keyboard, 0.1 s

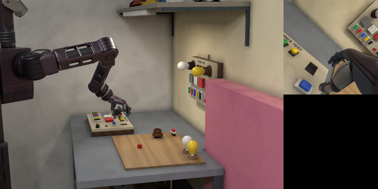R -110 471 1964, 13 99 3, 97 -14 20, 52, tips 12 7 105, 20 71 105, 5 71 105, -9 34 55, -18 32 49. Base. Camera 564, 0 18 98, 100 2 0

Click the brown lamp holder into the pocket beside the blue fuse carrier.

> d19 s14 l1
